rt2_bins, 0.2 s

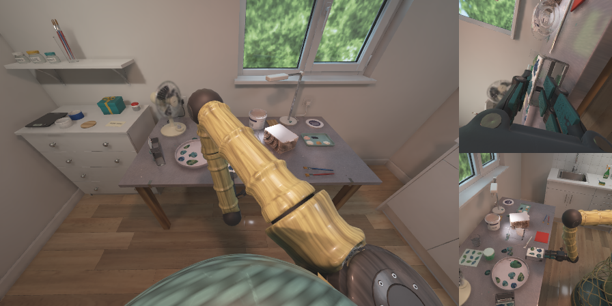R 639 -257 805, 94 -34 -3, -3 2 -100, 26. Base. Head -24 42. Camera 127 -34 1489, 68 -30 -67, -41 -91 0

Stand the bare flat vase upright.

0 129 128 128 128 127 128 196 128 128 128 128 128
